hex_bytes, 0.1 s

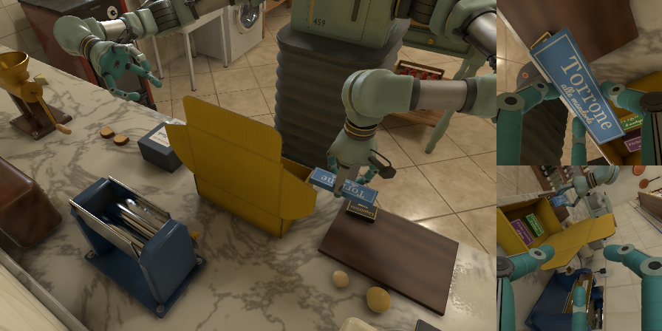R -248 372 636, 81 24 -53, -33 -56 -76, 65, tips 0 -41 147, 35 20 147, -35 20 147. L 208 542 466, 1 100 0, -54 0 -84, 50, tips 0 36 147, 27 -16 146, -27 -16 145. Base. Camera 662, -2 72 69, 100 3 0

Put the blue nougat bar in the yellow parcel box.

80080080080080080088D8008008008008008008008008006E383B8027F680A80AC0C800800800800800800800800800800800800
